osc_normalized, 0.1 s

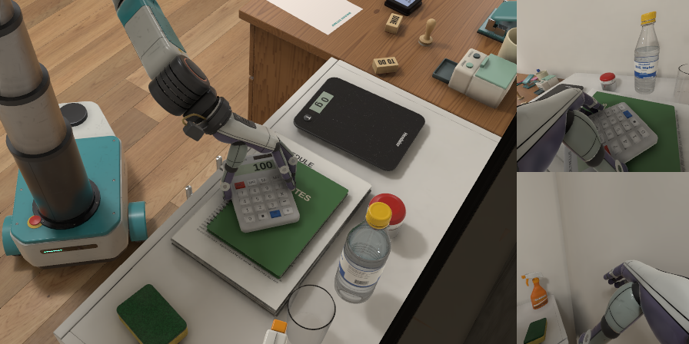R 554 -19 284, 38 66 -65, 92 -20 34, 93, tips 15 -10 122, 21 103 119, 4 105 123, -13 105 119, -28 101 98. L 484 492 57, 44 8 -89, 4 -100 -7, 93, tips 15 12 121, 21 -96 121, 4 -100 123, -12 -100 119, -28 -97 101. Camera 1039 375 821, -61 12 -79, 15 99 3

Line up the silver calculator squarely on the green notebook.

[0.003, -0.005, 0.000, 0.000, 0.000, -0.001, -1.00, 0.000, 0.000, 0.000, 0.000, 0.000, 0.000, 0.000, 0.000, 0.000, 0.000, 0.000, 0.000, 0.000, 0.000, 0.000, -0.004, -0.002, -0.002, 0.000, 0.000, -0.001, -0.71, 0.000, -0.053, 0.011, 0.000, 0.024, 0.008, 0.000, 0.013, 0.000, 0.001, 0.018, 0.000, 0.000, 0.000, 0.000]
